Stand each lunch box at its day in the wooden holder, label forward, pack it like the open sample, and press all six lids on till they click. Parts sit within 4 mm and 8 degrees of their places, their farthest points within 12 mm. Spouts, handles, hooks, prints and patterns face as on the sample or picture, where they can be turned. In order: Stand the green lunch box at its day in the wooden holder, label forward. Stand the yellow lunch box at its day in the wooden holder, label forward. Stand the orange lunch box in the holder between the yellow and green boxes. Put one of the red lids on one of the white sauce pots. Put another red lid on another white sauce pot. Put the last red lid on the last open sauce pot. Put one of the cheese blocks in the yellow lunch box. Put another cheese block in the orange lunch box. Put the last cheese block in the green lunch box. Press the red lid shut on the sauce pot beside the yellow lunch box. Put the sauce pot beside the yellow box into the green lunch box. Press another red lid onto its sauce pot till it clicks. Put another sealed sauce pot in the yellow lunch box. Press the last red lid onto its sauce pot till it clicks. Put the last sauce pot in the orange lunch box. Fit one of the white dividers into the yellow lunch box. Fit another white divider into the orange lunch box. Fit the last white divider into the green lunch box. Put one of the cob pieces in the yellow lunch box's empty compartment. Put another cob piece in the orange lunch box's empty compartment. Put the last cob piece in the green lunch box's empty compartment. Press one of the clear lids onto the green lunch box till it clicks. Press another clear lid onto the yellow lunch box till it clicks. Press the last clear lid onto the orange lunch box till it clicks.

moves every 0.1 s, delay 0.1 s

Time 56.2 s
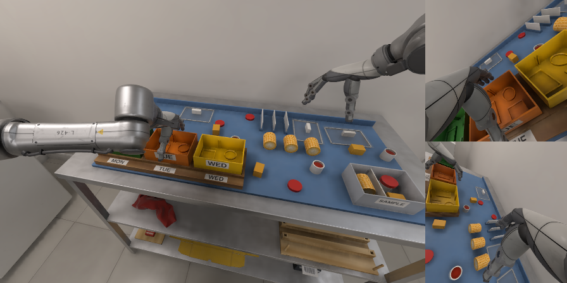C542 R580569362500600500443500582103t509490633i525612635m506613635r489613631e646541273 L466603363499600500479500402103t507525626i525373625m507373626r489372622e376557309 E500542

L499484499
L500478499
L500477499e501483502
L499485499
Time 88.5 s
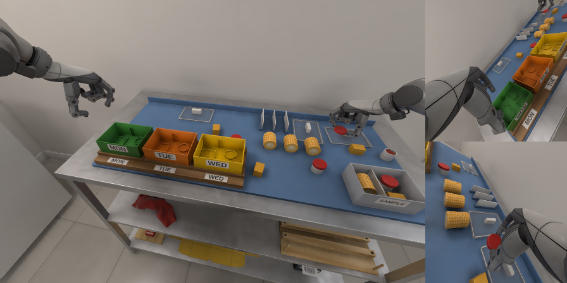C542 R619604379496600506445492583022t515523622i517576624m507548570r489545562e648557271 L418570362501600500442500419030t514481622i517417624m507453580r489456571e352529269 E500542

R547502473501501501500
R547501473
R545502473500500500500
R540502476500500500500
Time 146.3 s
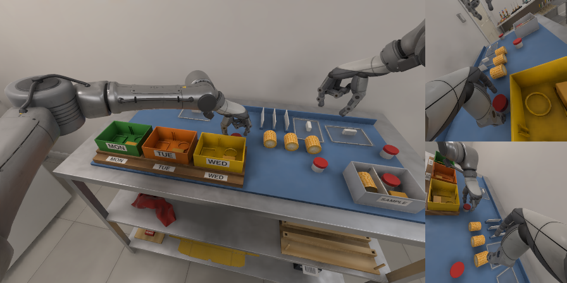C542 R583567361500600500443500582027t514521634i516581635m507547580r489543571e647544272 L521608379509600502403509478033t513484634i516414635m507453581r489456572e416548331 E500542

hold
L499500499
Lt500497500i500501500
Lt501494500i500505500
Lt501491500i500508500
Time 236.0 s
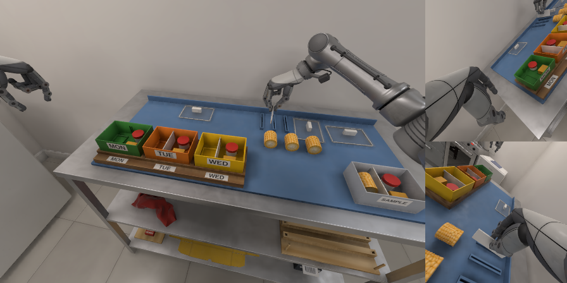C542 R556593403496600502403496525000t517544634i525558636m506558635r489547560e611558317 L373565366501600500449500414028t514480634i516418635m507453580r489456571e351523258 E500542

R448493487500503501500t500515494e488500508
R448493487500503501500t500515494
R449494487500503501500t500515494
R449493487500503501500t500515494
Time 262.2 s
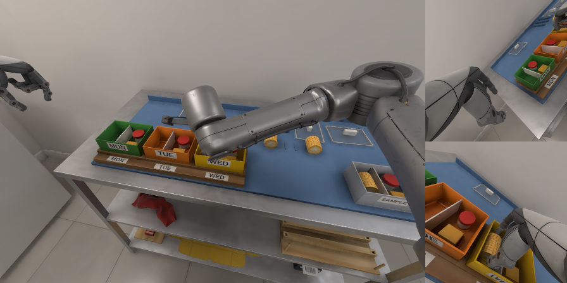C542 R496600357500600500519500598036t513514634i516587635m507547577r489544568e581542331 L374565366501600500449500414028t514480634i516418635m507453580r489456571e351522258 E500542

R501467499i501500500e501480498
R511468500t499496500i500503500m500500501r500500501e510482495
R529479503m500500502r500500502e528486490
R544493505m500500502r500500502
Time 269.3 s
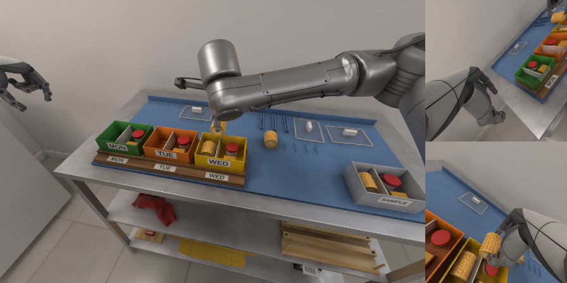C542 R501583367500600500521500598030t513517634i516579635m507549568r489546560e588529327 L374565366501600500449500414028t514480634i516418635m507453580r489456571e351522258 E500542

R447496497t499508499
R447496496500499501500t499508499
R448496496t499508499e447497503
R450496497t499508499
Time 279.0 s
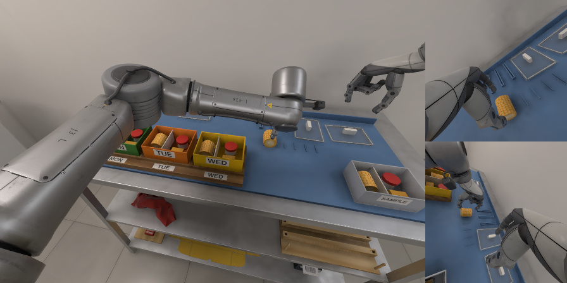C542 R605566364500600500443500582036t513515634i516587636m507547580r489543571e646522260 L553599378500600500480500402043t512490634i516409635m507453580r489456571e459544332 E500542

R498498498 L497499499
hold
R498498499
hold
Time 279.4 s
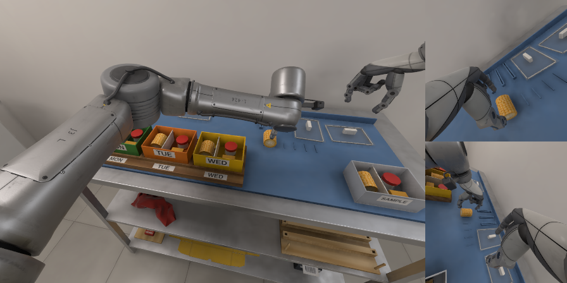C542 R605566364500600500443500582036t513515634i516587636m507547580r489543571e646522260 L553599378500600500480500402043t512490634i516409635m507453580r489456571e459544332 E500542

hold
L498505500
L496511500499500500500
L497513500
L498512499e502506501
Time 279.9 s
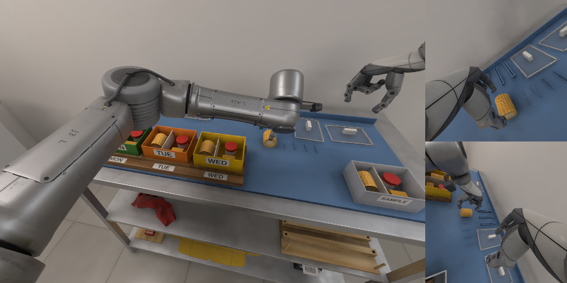C542 R605566364500600500443500582036t513515634i516587636m507547580r489543571e646522260 L552602378500600500480500402043t512490634i516409635m507453580r489456571e459545333 E500542

L499509499
L499505499
hold
hold
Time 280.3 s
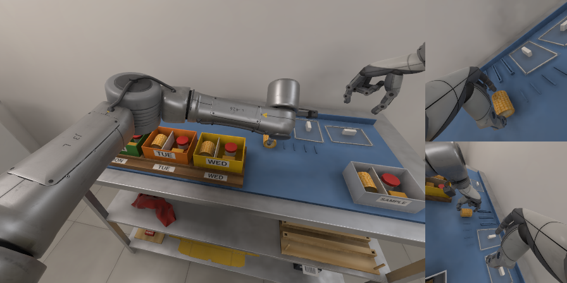C542 R605567364500600500443500582036t513515634i516587636m507547580r489543571e646522260 L552607378500600499480499402043t512490634i516409635m507453580r489456571e459548333 E500542

Lt500499500i500502500
L499499498t501496500i500506500
Lt501492500i500509500
L499499499t502490500i500506500
Lt501492500i500505500
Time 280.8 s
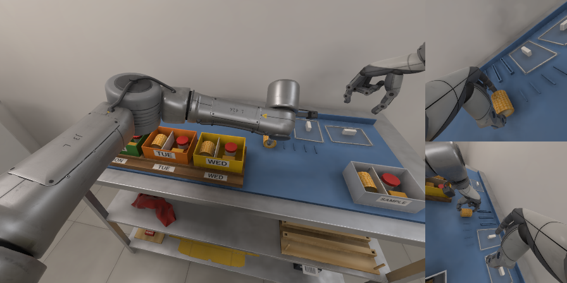C542 R605567364500600500443500582036t513515634i516587636m507547580r489543571e646522260 L552607378500600499480499402036t513486634i516414635m507453580r489456571e459548333 E500542

Lt499504500i500501500
Lt499501500i500506500m500500499r500500499
Lt500496500i501509499m500500496r500500497
Lt500494500
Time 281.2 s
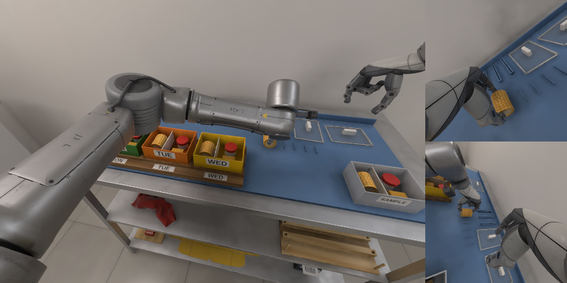C542 R605567364500600500443500582036t513515634i516587636m507547580r489543571e646522260 L552607378500600499480499402033t513484634i516418635m507453580r489456571e459548332 E500542

Lt501490499i501509499m500500497r500500497
Lt500490499m500500497r500500497
Lt500490499m500500497r500500497
Lt500491499m500500497r500499497
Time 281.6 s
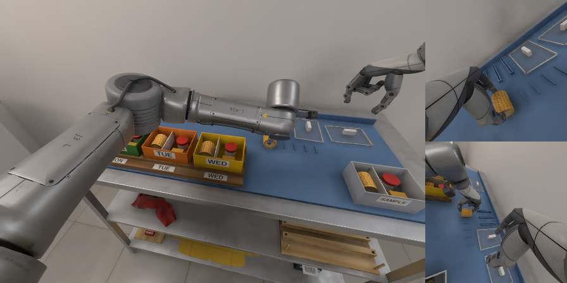C542 R605567364500600500443500582036t513515634i516587636m507547580r489543571e646522260 L552607378500600499480499402030t513483634i517420635m507453575r489456567e459548332 E500542

L499498499t500491499m500500497r500499497
L499491499
L498481499t500492499m500500497r500499497
L494469499
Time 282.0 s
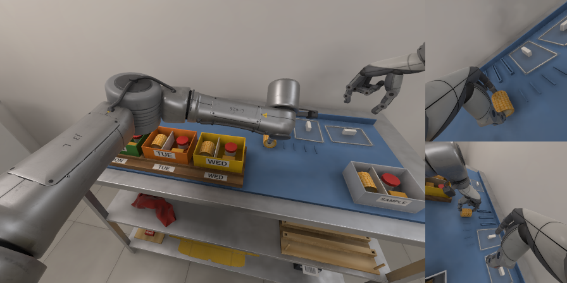C542 R605567364500600500443500582036t513515634i516587636m507547580r489543571e646522260 L552606378500600499480499402029t513482634i517420636m507453571r489455563e459547332 E500542

L488461499t500492499i500509498m500499497r500499498
L475461498e479477502
L461465497e464476502
R498499499 L450477497
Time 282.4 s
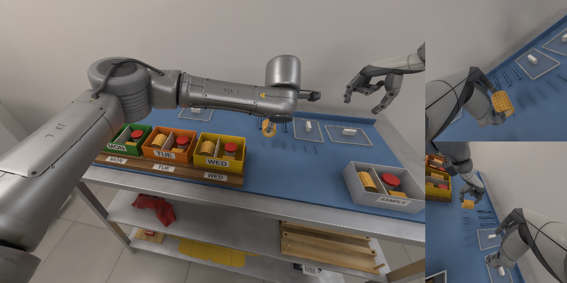C542 R605567364500600500443500582036t513515634i516587636m507547580r489543571e646522260 L547592378500600500480500402030t513483634i516421635m507452568r489454560e452539333 E500542

L445489498t500491499i501508499r500499500
L443496498
L443497497e449498494
L443497497t500491499e450498491
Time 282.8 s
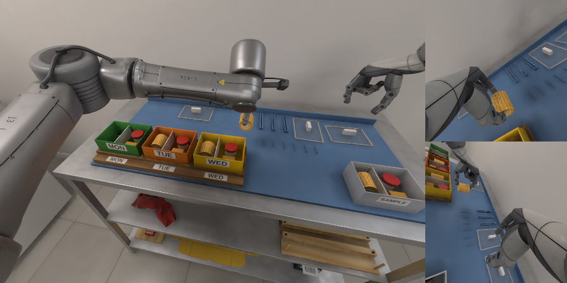C542 R605567364500600500443500582036t513515634i516587636m507547580r489543571e646522260 L525585377501600500480500402030t513483634i516421635m507452568r489453560e431536333 E500542

L443497497t500491499e450499488
L442497497t500491499e451500485
L442497497t500491499e453499482
L443497498t500491499e454498479
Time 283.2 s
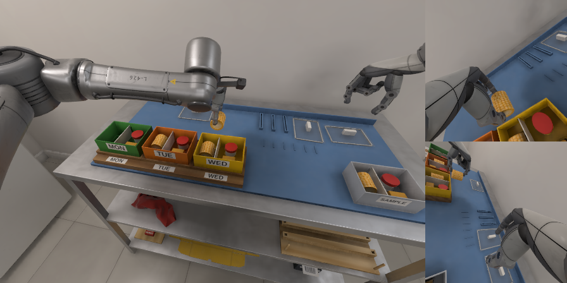C542 R605567364500600500443500582036t513515634i516587636m507547580r489543571e646522260 L501584376501600500480500402030t513483634i516421635m507452568r489453560e408535328 E500542

L443498498t500491499e455498476
L443497497t500491499
L443497497t500491499
L444496497t500491499
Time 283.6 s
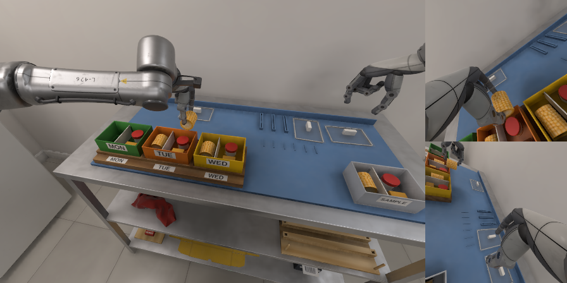C542 R605567364500600500443500582036t513515634i516587636m507547580r489543571e646522260 L476583376500600500480500402030t513483634i516421635m507452568r489453560e387534317 E500542

L443497497t500491499
L444497497t499491499e467494466
L444497497t499491499e470494465
L443497497t499491499e473493464
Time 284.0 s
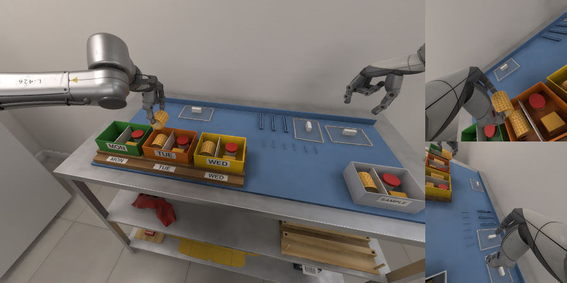C542 R605567364500600500443500582036t513515634i516587636m507547580r489543571e647522260 L452582375500600500480500402030t513483634i516421635m507452568r489453560e370533302 E500542

L444496497t499491499
L446496497500500501500t499491499
L449497497t499491499
L456501498t499491499
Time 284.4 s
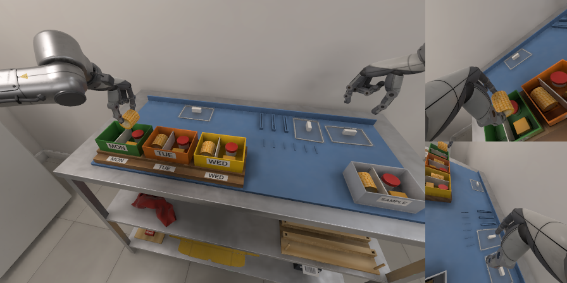C542 R605567364500600500443500582036t513515634i516587636m507547580r489543571e647522261 L428581374500600500480500402030t513483634i516421635m507452568r489453560e359530286 E500542

L466505498t499491499
L479509499t499491499
L491511499t499491499
L497508498t499491499
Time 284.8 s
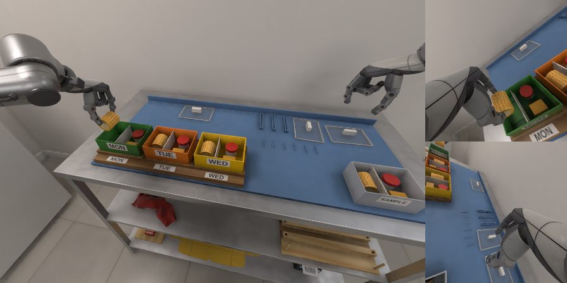C542 R606567364500600500443500582036t513515634i516587636m507547580r489543571e647522261 L414583374500600500480500402030t513483634i516421635m507452568r489453560e355530278 E500542

Lt499491499
Lt499491499
Lt499491499
Lt499491499
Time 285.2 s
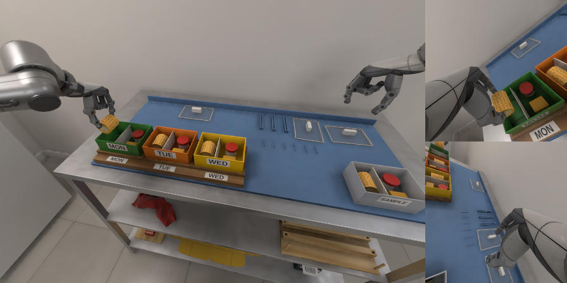C542 R605567364501600500443500582036t513515634i516587636m507547580r489543571e647522261 L413585374500600500480499402030t513483634i516421635m507452568r489453560e354530277 E500542

Lt499491499
Lt499491499
Lt499491499
Lt499491499
Lt499491499
L501499499t499491499
Lt499491499
Lt498491499
L500499499t498491499
Lt498491499
Lt498491499
L500503500t498491499
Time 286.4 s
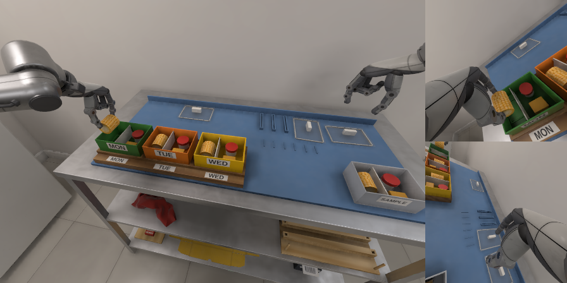C542 R605567364501600500443500582036t513515634i516587636m507547580r489543571e647522261 L413585374500600500480499402030t513483634i516421635m507452568r489453560e355530277 E500542

L500510502500501499500t498491499
L500516502500502499500t498491499
L500520500t498491499i502508499
L500520499t498491499
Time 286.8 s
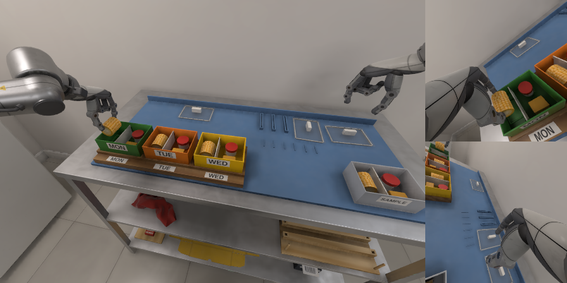C542 R605567364500600500443500582036t513515634i516587636m507547580r489543571e647522261 L413590375500600499478499402030t513483634i516421635m507452568r489453560e355532278 E500542

L500517499t498491499
L500514499t498491499
L500512499t498492499e500503502
L500509498t498492499
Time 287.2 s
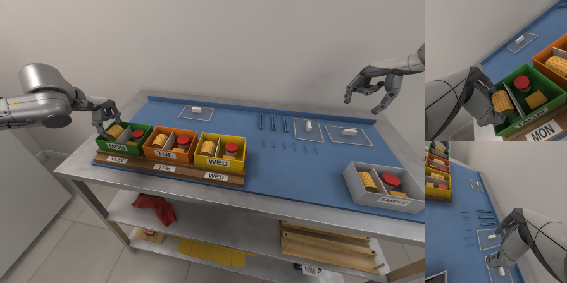C542 R605567364501600500443500582036t513515634i516587636m507547580r489543571e647522261 L413598375500600499478500402030t513482634i517421635m507452568r489453560e354536279 E500542

L500505499t498492499
L500503499t498492499
L500501499t498491499
Lt498491499i500508499
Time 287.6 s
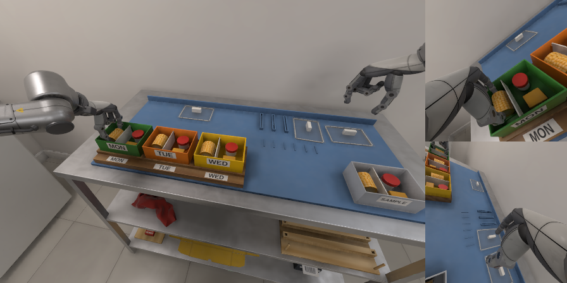C542 R605567364501600500443500582036t513515634i516587636m507547580r489543571e647522261 L413601375500600499478500402030t513482634i517421635m507452568r489453560e354536279 E500542

Lt498492499
Lt498492499
Lt499492499
Lt499492499
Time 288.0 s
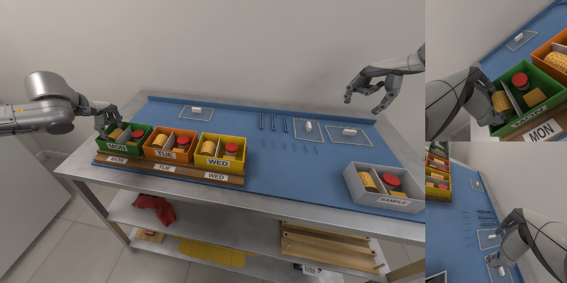C542 R605567364500600500443500582036t513515634i516587636m507547580r489543571e647522261 L413601375500600499478500402030t513483634i517420636m507452568r489453560e354537279 E500542

Lt499492499
Lt499492499
Lt499496499i500504499
Lt500501500i500501500
Li500499500
hold
Lt500501500i500499500
Li500499500
Lt499504500i500496500
hold
Lt500502500i500496500m500501503r500501503
